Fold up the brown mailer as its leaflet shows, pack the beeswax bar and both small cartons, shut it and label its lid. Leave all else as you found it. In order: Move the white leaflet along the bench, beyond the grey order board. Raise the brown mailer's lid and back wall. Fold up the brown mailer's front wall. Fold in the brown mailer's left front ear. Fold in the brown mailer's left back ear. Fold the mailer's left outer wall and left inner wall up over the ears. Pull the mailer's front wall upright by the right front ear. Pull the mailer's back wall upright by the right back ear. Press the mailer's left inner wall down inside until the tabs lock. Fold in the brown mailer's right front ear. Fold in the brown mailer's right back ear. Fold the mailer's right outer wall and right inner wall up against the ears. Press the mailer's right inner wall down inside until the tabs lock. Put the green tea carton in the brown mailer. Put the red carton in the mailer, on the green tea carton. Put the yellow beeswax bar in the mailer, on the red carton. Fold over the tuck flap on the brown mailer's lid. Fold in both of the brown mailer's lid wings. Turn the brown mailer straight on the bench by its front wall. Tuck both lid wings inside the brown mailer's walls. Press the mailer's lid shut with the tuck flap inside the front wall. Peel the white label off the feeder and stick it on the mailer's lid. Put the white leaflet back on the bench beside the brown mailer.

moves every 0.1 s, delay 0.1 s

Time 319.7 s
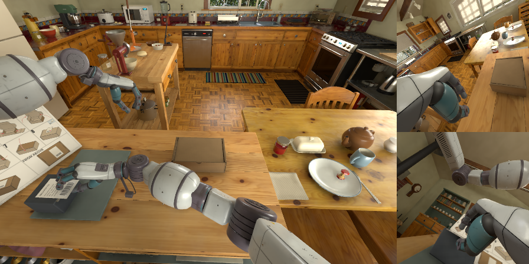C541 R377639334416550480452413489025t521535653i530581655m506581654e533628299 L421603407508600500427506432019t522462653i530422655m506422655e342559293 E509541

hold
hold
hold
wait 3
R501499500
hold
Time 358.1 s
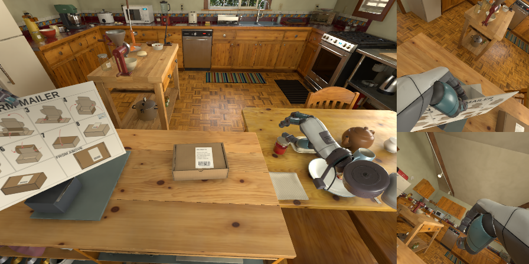C541 R576601370474556578482417554018t521538653i530577655m506577654e665564228 L359568360578563499549439438000t521450652i529433654m505430654e323529228 E509541

L556500492500510499500
L556499490499510499500
L555499489499510499500
L555499488500510499500
L554499488500509499500
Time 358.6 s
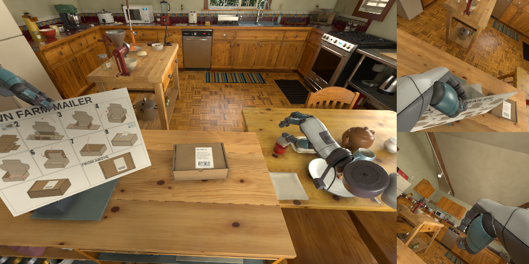C541 R576601371474556578482417554018t521538653i530577655m506577654e665564228 L388568355577563486537438430000t521450652i529433654m505430654e323532233 E509541

L555499488499509499500
L555500488499510499500
L555500489500510499500
L555499489500509499500
L555498488499509499500
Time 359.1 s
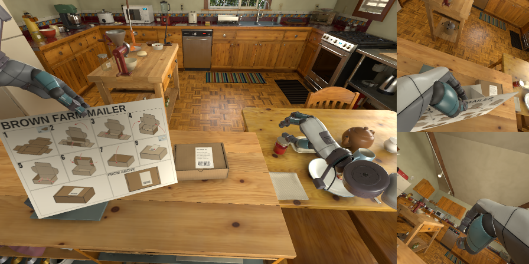C541 R576601370474556578482417554018t521538653i530577655m506577654e665564228 L417568348573562473525439425000t521450652i529433654m505430654e324538245 E509541

L555499488499510499500
L555499489500510499500e512520545
L555500488500509500500
L553501488500509500500
L548508489499508499500
